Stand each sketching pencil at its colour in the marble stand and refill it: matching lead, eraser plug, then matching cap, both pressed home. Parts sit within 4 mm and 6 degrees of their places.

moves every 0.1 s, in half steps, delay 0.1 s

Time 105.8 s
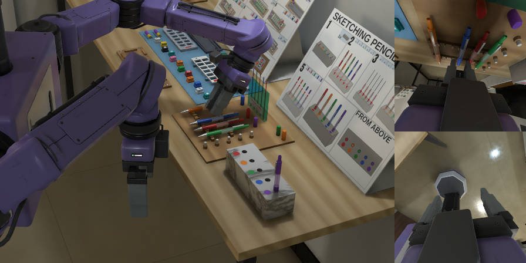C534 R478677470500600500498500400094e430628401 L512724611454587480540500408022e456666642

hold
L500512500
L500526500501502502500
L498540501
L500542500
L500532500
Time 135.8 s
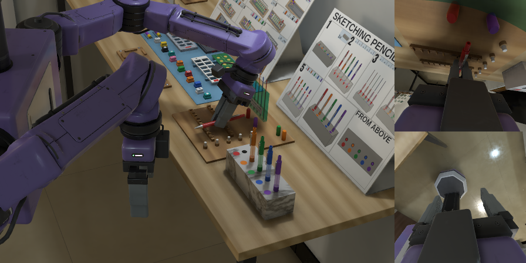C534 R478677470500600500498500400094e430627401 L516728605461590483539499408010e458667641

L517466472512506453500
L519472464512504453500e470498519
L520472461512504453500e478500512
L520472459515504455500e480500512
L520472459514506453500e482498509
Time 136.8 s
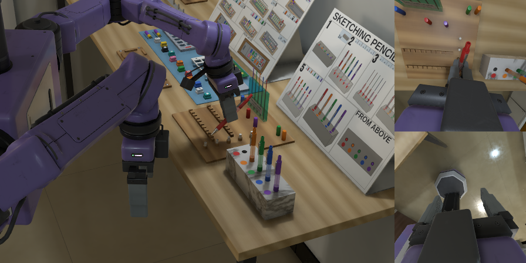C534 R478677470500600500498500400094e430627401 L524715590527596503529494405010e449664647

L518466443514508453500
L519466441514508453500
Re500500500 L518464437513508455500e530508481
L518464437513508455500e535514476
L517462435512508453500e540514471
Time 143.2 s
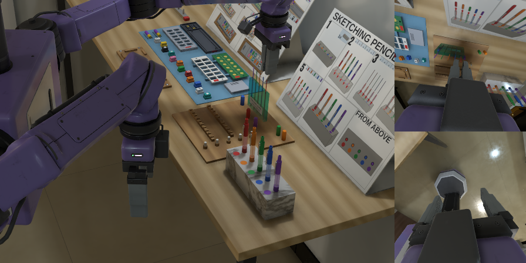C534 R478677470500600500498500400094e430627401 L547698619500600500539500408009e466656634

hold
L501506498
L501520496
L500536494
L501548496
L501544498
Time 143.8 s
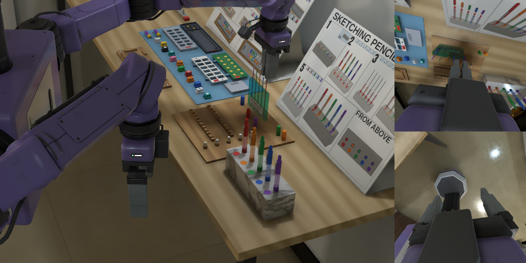C534 R478677470500600500498500400094e430627401 L547702618500600500539500408009e466657634

L500530500
hold
hold
hold
L500500500500500500497
hold
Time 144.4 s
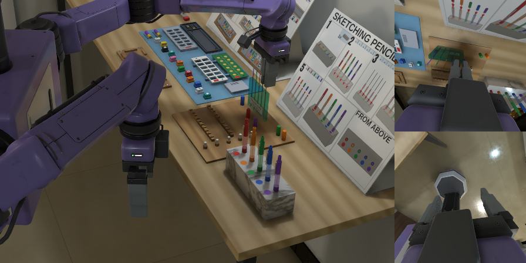C534 R478677470500600500498500400094e430627401 L548707618500600500539500408009e465659634

L500500500500500500497
hold
L500496500e500506500
L500478500e503500497
L500456500
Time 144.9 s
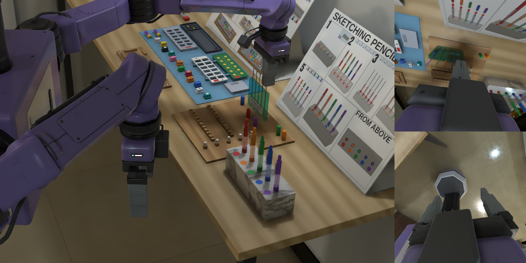C534 R478677470500600500498500400094e430627401 L548707618500600500539500408000e466659634

L500424500
L499398498
L499380498
L496374495e508450477
L483378484
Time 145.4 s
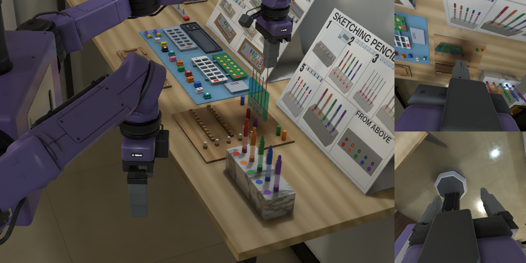C534 R478677470500600500498500400094e430628401 L548691618500600500539500408000e466652632

L469386469
L451398451
L439408438
L435422422
L438436411e479458498
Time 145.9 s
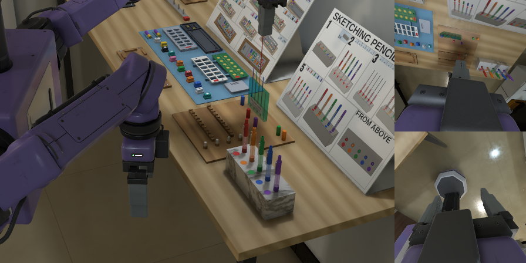C534 R478677470500600500498500400094e430627401 L541667611500600500539500408000e464641631

L449460396e492468488
L462482384e506478478
L476506376e519484470
L488524375e529492463
L498536378e534500458
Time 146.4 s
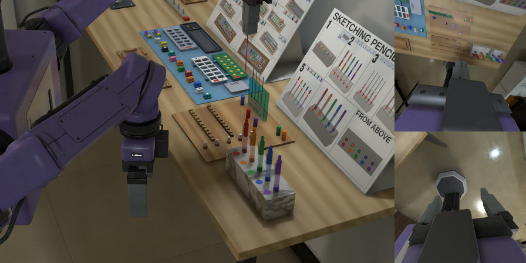C534 R478677470500600500498500400094e430627401 L531658589500600500539500408000e463634628

L503542389e536506457
L504538408e531508461
L505532428
L503520458
hold
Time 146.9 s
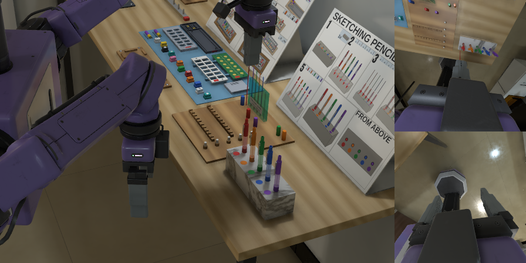C534 R478677470500600500498500400094e430627401 L531666567500600501539501408000e469634619

hold
L500500500
hold
hold
hold
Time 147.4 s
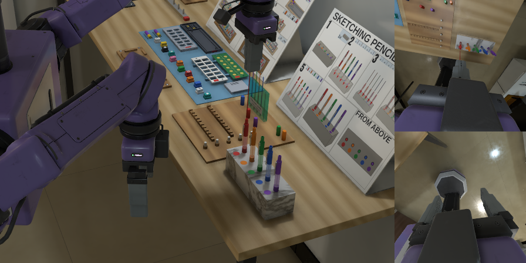C534 R478677470500600500498500400094e430627401 L531667565500600500539500408000e470635618

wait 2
L501512502
L501524502
L500532500498500501500
L500534500
L500548500e506528513
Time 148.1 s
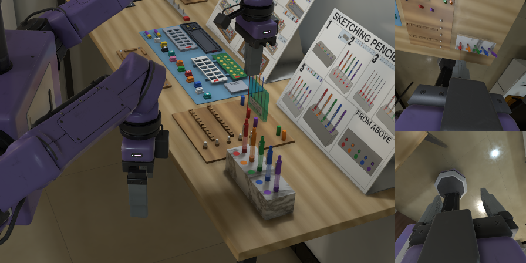C534 R478677470500600500498500400094e430627401 L531670565500600500539500408000e470636619

L500564500e507538517
L499580498e509544516
L499584498e508544514
L500586500e504542515
L500582500e504540514
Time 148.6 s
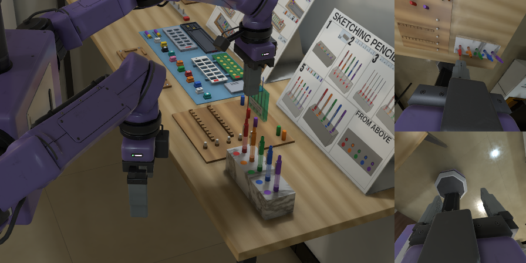C534 R478677470500600500498500400094e430627401 L531684565499600499539500408000e472643622

L500570500e503532510
L500554500e500524508
L500532500e501516504
hold
hold
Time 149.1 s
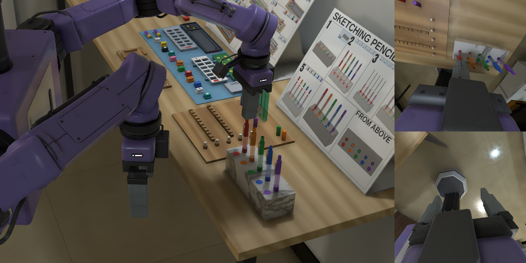C534 R478677470500600500498500400094e430627401 L531698565499600499539500408000e472650624

hold
L500500500500500500510
L500500500500500500509
L500496500
L500480506
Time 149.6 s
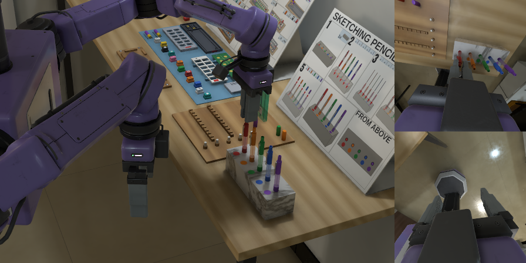C534 R478677470500600500498500400094e430627401 L531698565500600499539499408010e472650624

L503466518
L512468553
L522482587e479506531
L530496616e472516541
L533502628e473520538
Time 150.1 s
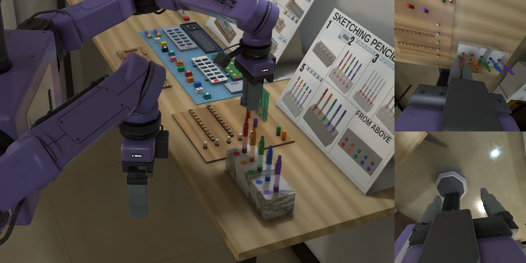C534 R478677470500600500498500400094e430627401 L533693571500600499539499408009e470649627

L533502630502500499500e474516534
L531502628e477518529
L531502628
L531502628
L532502626
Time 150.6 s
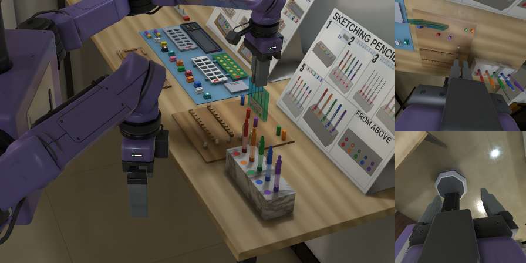C534 R478677470500600500498500400094e430627401 L540694599500600499539500408009e465653634

L531504620
L523516591e502514501
L514528558e501520504
L507526527
hold
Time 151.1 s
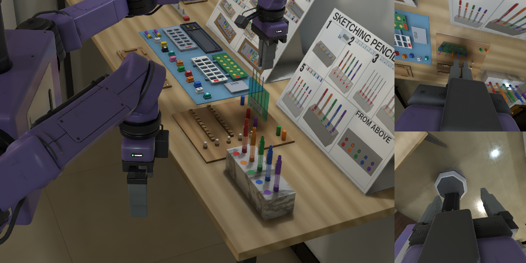C534 R478677470500600500498500400094e430627401 L545696621499600499539500408009e464655635

hold
hold
hold
hold
hold
L499516498
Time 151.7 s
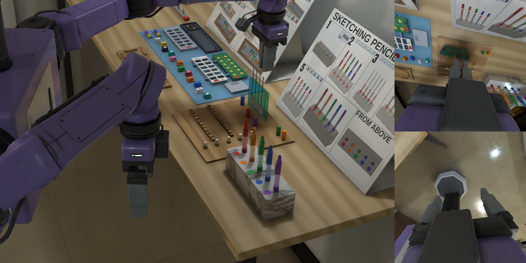C534 R478677470500600500498500400094e430627401 L546698623500600500539500408009e464656635

L499534496
L499548496
L499548498
L500534500
hold
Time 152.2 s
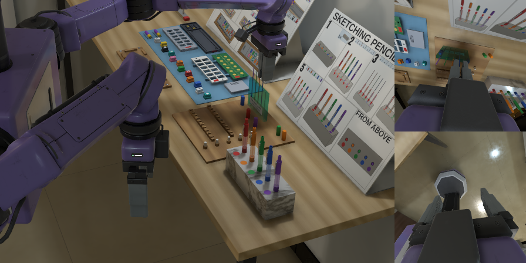C534 R478677470500600500498500400094e430627401 L546706622500600500539500408009e464658636

hold
hold
L500500500500500500497
hold
L501500502500500500497
hold
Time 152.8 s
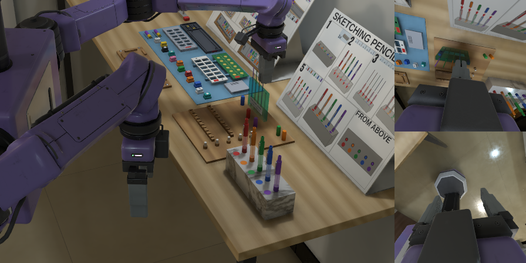C534 R478677470500600500498500400094e430627401 L546707622500600500539500408002e464658636

L500496500
L500478500
L500452500
L500418500e504474491
L499392498e506466486
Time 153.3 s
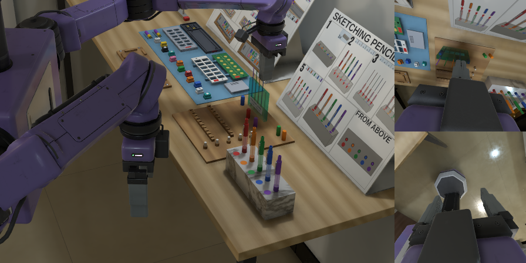C534 R478677470500600500498500400094e430627401 L546704622500600500539500408000e464657636

L498376494
L498372486
L498394455
L496422418
L496454387e518472466
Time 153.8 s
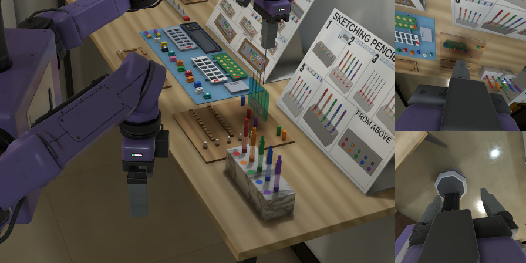C534 R478677470500600500498500400094e430627401 L546679620500600500539500408001e466647632

L494474373e520480466
L495484369500500500500e522484461
L493486367e523480456
L493488367e526478449
L492488365e525478446
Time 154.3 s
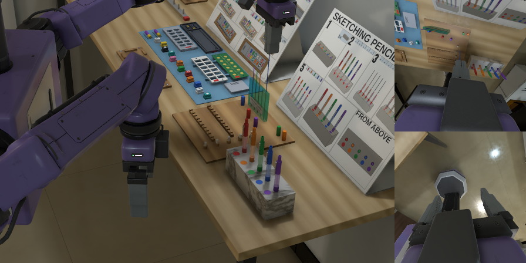C534 R478677470500600500498500400094e430627401 L545673594500600500539500408001e470642624

L495488367e528478436
L495486367e529480430
L495486367e526482422
L493486367e525482416
L494488371e522484413
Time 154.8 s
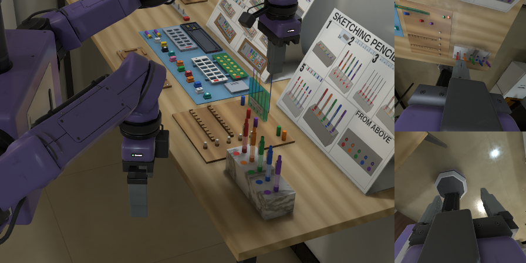C534 R478677470500600500498500400094e430627401 L543670566500600501539501408001e476637610

L493488377e517486412
L495490398e512490424
L496492418e507494436
L497494451
hold
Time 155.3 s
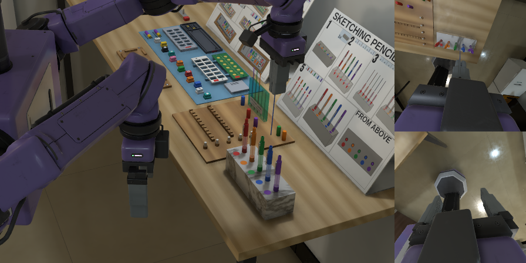C534 R478677470500600500498500400094e430627401 L542667541500600500539501408001e479634592

hold
L501500502
hold
hold
hold
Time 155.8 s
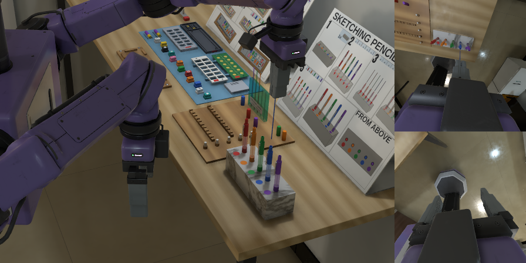C534 R478677470500600500498500400094e430627401 L542667538500600500539500408001e479634590

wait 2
L501512502
L502524501499500502500
L502530501
L502532499
L500548500
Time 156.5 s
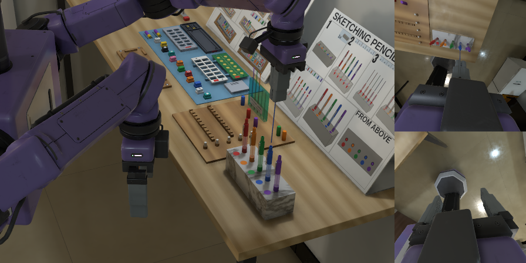C534 R478677470500600500498500400094e430627401 L542670538499600500539500408001e480635590

L499566498e508532523
L498580501e511540526
L500586500e509544526
L500586500e508542523
L500584500e507540519
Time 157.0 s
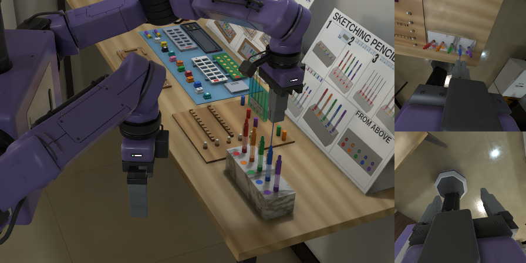C534 R478677470500600500498500400094e430627401 L542684538499600500539500408001e482642595

L500570500e506534513
L500554500e505526509
L500530500
hold
hold
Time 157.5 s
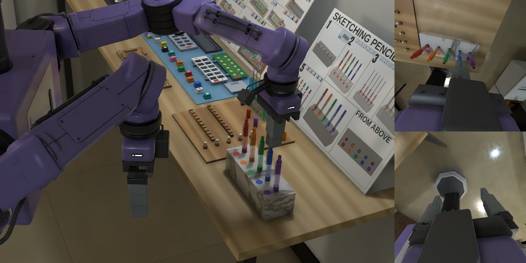C534 R478677470500600500498500400094e430627401 L543698538499600500539500408001e483648597

hold
L500500500500500500510
L500500500500500500509
hold
hold
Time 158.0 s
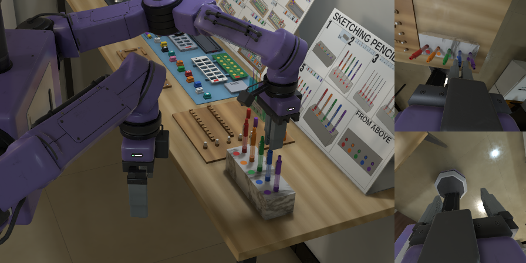C534 R478677470500600500498500400094e430627401 L543698538499600500539500408009e483649597

L498498501
L498482509
L500466523
L502466560
L502480599e478500572
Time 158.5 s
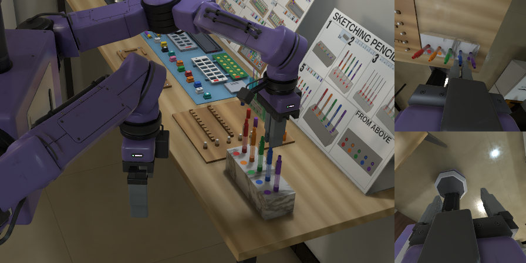C534 R478677470500600500498500400094e430627401 L542696539499600499539500408009e483647598

L502496628500500500500e473508590
L503500640e466514594
L504502642e464512587
L501500641e460514581
L501502639502500499500e460514573
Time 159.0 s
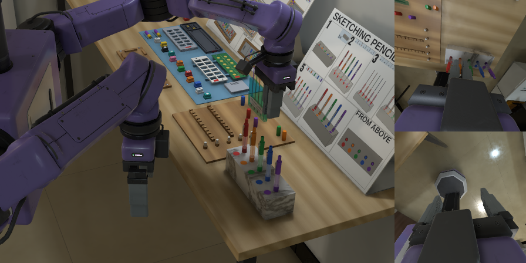C534 R478677470500600500498500400094e430627401 L543694564500600499539499408009e477648615

L501502641e462510564
L503502640e458512559
L503502640e462514552
L503502640e465516545
L503502640e469514538
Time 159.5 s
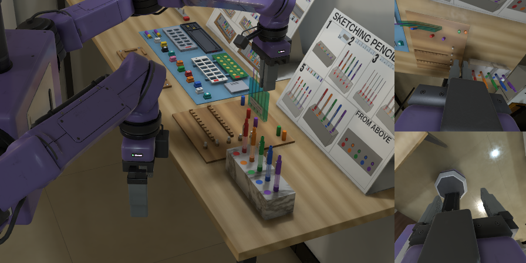C534 R478677470500600500498500400094e430627401 L544694594500600499539499408009e468651630

L503500638e471510531
L502504630e474512526
L501516601
L501526566
L501526533
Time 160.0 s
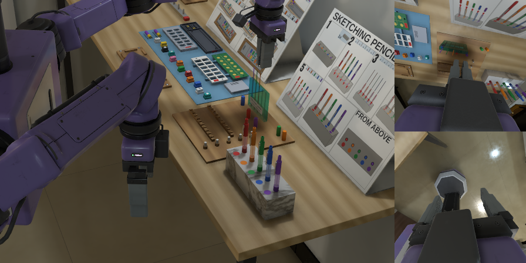C534 R478677470500600500498500400094e430627401 L544695622500600499539499408009e463654636

hold
hold
hold
hold
hold
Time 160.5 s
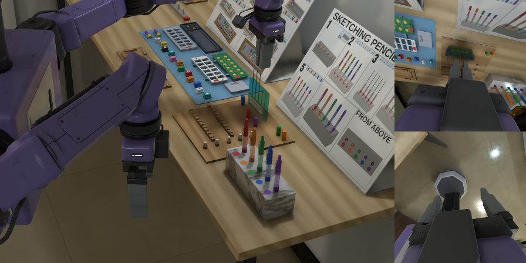C534 R478677470500600500498500400094e430627401 L544698627500600500539500408009e462655637

L500500500
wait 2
L500516500
L499532498
L499546498
L500546500
L500534500
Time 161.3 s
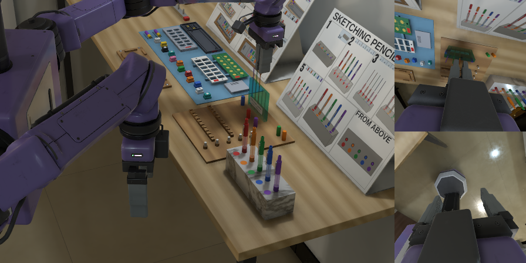C534 R478677470500600500498500400094e430627401 L544702626500600500539500408009e462656637

hold
hold
hold
L500500500500500500497
hold
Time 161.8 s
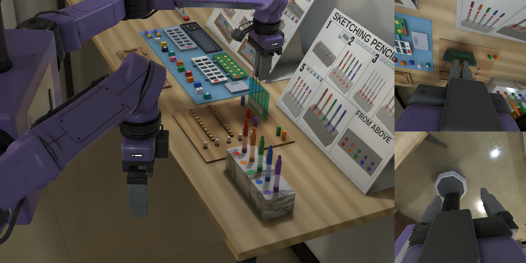C534 R478677470500600500498500400094e430627401 L544707626500600500539500408009e461658638

L500500500500500500497
hold
L500496500
L500478500
L500454500
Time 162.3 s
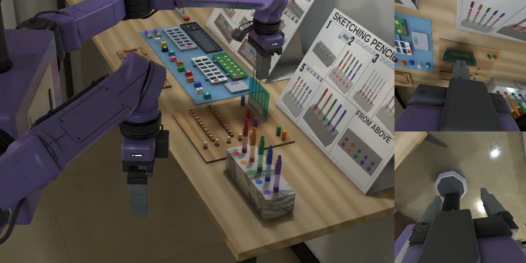C534 R478677470500600500498500400094e430627401 L544706626500600500539500408000e461658638

L500422500e504478493
L498398501e507470488
L500380500
L505374495
L522380482
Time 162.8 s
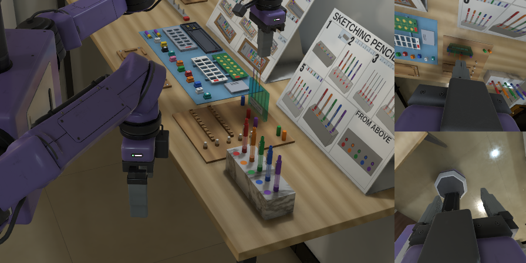C534 R478677470500600500498500400094e430627401 L544688626500600500539500408000e463652636

L539392462
L549416435
L542438410e550466410
L520462391e528480443
L496478381e510486475
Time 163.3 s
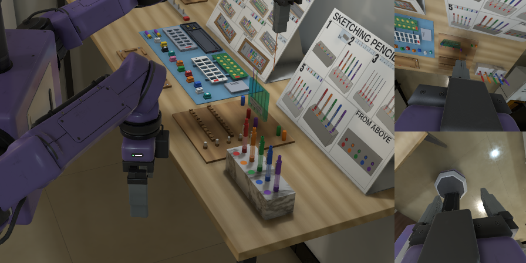C534 R478677470500600500498500400094e430627401 L552668615499600500539500408000e472641620

L479488377e496488495
L468494376
L461498374
L459502374
L456502375e501486487
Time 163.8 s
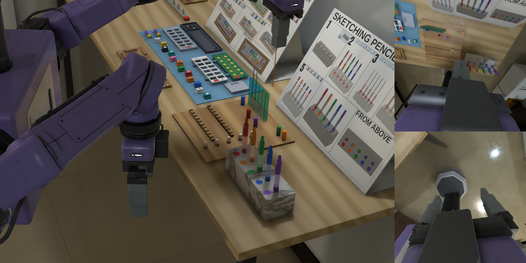C534 R478677470500600500498500400094e430627401 L547666589500600501539500408000e473637617

L454504378e503488482
L453504380e506490478
L456506385e507486471
L463504404e505488474
L472504427e504490478
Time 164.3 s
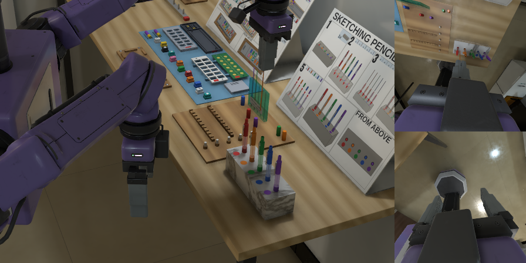C534 R478677470500600500498500400094e430627401 L538667563500600500539500408000e473634613

L483502459e503494487
Le502498493
hold
hold
hold
hold
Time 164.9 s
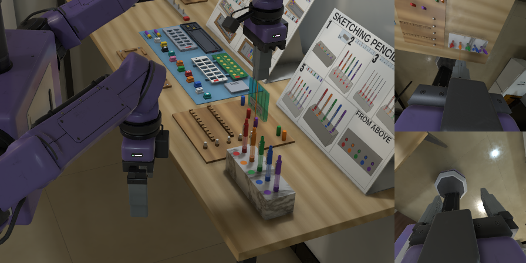C534 R478677470500600500498500400094e430627401 L535667556500600500539500408000e474633609

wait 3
L500512500
L501522502
L501530502
L502532501
L500548500
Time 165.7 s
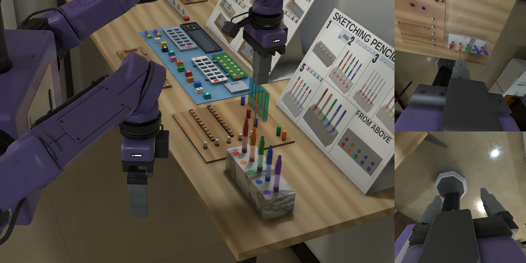C534 R478677470500600500498500400094e430627401 L535670556500600500539500408000e474634610

L499566498e507538519
L500582500
L500586500
L500588500
L500584500e506544515
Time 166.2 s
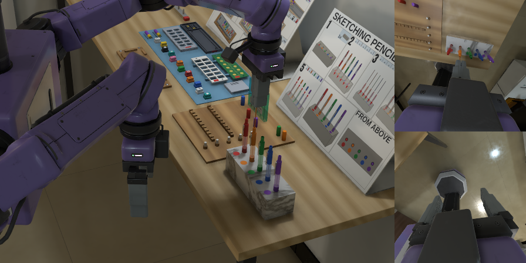C534 R478677470500600500498500400094e430627401 L535686556500600500539500408000e476641614

L500570500
L500554500
L500530500
hold
hold
